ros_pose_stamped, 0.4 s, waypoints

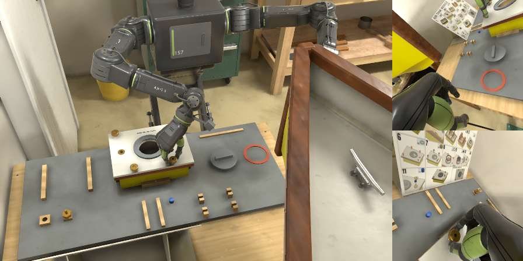R 539 -169 133, 0 0 -100, 41 -91 0, 11, tips 15 28 125, 16 62 126, 7 45 63, -10 42 56, -22 41 51. L 497 296 190, 1 0 -100, -68 73 -1, 22, tips 15 -21 124, 15 -73 125, 7 -43 74, -10 -40 66, -21 -39 60. Base. Camera 1373 -308 1095, -69 18 -70, 25 97 1
right_pose: {position: {x: 0.5386, y: -0.1689, z: 0.1333}, orientation: {x: -0.978, y: -0.210, z: -0.001, w: 0.002}}
right_gripper: {position: 0.0105}
right_thumb: {thumb_x: 0.0148, thumb_y: 0.0283, thumb_z: 0.1246}
right_index: {index_x: 0.0160, index_y: 0.0624, index_z: 0.1256}
right_middle: {middle_x: 0.0068, middle_y: 0.0452, middle_z: 0.0626}
right_ring: {ring_x: -0.0101, ring_y: 0.0422, ring_z: 0.0561}
right_little: {little_x: -0.0218, little_y: 0.0414, little_z: 0.0513}
left_pose: {position: {x: 0.4975, y: 0.2964, z: 0.1902}, orientation: {x: -0.368, y: 0.930, z: -0.002, w: 0.003}}
left_gripper: {position: 0.0222}
left_thumb: {thumb_x: 0.0153, thumb_y: -0.0209, thumb_z: 0.1243}
left_index: {index_x: 0.0149, index_y: -0.0731, index_z: 0.1254}
left_middle: {middle_x: 0.0067, middle_y: -0.0431, middle_z: 0.0743}
left_ring: {ring_x: -0.0097, ring_y: -0.0401, ring_z: 0.0661}
left_little: {little_x: -0.0210, little_y: -0.0394, little_z: 0.0598}
base: {forward: 0.0000, left: 0.0000, turn_left: 0.000}

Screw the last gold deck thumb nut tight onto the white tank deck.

right_pose: {position: {x: 0.5378, y: -0.1676, z: 0.1331}, orientation: {x: -0.978, y: 0.211, z: 0.001, w: -0.001}}
right_gripper: {position: 0.0000}
right_thumb: {thumb_x: 0.0164, thumb_y: 0.0422, thumb_z: 0.1205}
right_index: {index_x: 0.0174, index_y: 0.0502, index_z: 0.1217}
right_ring: {ring_x: -0.0102, ring_y: 0.0429, ring_z: 0.0559}
right_little: {little_x: -0.0211, little_y: 0.0405, little_z: 0.0519}
left_pose: {position: {x: 0.4974, y: 0.2963, z: 0.1906}, orientation: {x: -0.368, y: 0.930, z: -0.002, w: 0.003}}
left_gripper: {position: 0.0219}
left_thumb: {thumb_x: 0.0150, thumb_y: -0.0202, thumb_z: 0.1243}
left_index: {index_x: 0.0149, index_y: -0.0728, index_z: 0.1254}
left_middle: {middle_x: 0.0066, middle_y: -0.0431, middle_z: 0.0745}
left_ring: {ring_x: -0.0097, ring_y: -0.0406, ring_z: 0.0655}
left_little: {little_x: -0.0208, little_y: -0.0394, little_z: 0.0599}
base: {forward: 0.0001, left: 0.0000, turn_left: 0.000}
